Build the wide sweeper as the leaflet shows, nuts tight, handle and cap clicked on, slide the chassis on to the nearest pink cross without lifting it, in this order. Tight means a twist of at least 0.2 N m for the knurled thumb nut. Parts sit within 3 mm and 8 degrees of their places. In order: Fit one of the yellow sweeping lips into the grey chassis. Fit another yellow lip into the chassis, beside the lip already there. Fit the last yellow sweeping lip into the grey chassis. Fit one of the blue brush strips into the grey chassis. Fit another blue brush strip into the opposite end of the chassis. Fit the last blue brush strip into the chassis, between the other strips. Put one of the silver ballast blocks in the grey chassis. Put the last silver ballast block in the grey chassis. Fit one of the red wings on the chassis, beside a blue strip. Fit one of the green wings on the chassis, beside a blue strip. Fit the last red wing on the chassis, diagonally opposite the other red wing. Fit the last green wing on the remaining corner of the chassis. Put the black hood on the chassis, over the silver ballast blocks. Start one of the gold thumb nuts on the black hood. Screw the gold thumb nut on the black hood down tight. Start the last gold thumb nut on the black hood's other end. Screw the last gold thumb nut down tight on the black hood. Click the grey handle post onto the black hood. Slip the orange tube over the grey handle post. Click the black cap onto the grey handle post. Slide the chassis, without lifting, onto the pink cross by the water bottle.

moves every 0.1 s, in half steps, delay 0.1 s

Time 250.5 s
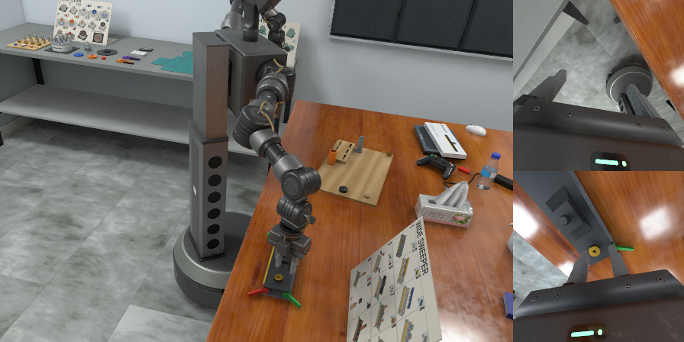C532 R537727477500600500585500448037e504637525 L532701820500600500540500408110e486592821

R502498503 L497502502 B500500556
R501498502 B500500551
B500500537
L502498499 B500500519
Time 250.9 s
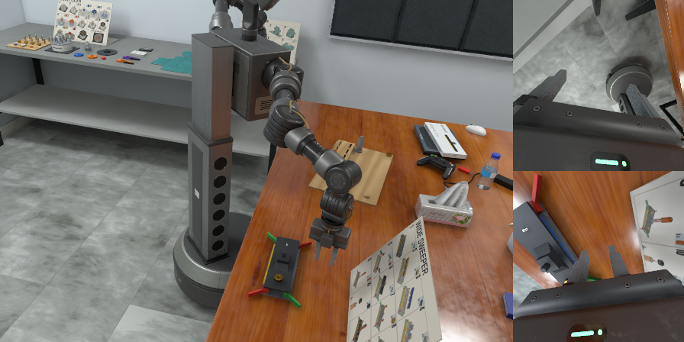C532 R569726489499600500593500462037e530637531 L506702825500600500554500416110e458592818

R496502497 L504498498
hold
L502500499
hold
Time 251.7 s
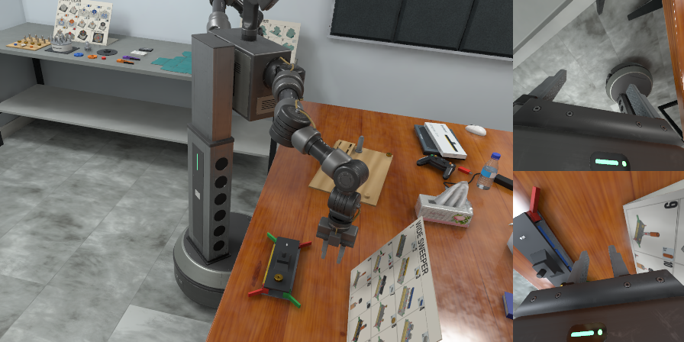C532 R570727489499600500593500464037e531637531 L506701825500600500555500417110e458592818

R513506525500478500500
R517508534500470500500
R521510541502466499500
R522510545502462499500
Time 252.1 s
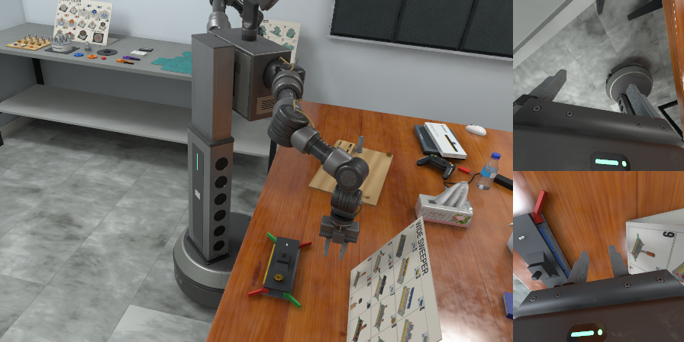C532 R573728495499600500598500481037e530637531 L506701825500600500555500416110e458592818

R523510546500462500500
R524512548500462500500
R529512557502462499500
R535512565502462499503
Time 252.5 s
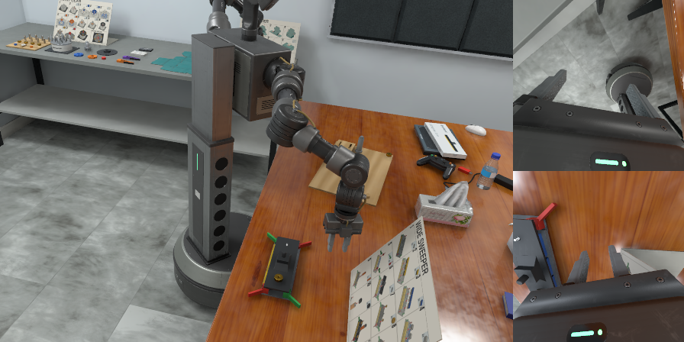C532 R578731506500600500600500509037e529637531 L506701825500600500555500416110e458592818

R540512576500462500500
R541512582500462500500
R542508584500462500500
R541504582502462499500
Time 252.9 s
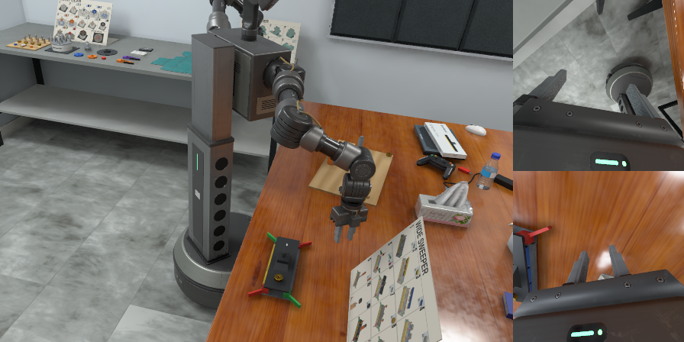C532 R588733524500600499591500541040e534638531 L506701825500600500555500416110e458592818

R541502582502464499500
R544500583500464500500e547506501
R546500587500462500500e553506503
R545500585500462500500e563506504
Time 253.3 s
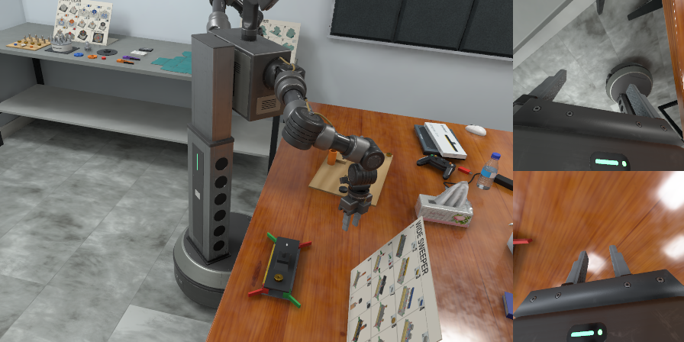C532 R598734543500600500576500565040e544639531 L506701825500600500555500416110e458592818

R543500586501462502500e569506508
R544500588503462501503
R544500588502462499500
R544500588500462500500
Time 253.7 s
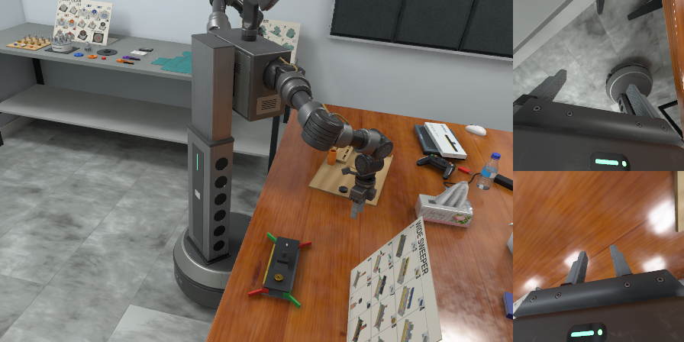C532 R606734559500600500558500582043e556640533 L506701825500600500555500416110e458592818

R547500588500464500500
R548500590500464500500
R547500593500462500500
R547498593500462500500
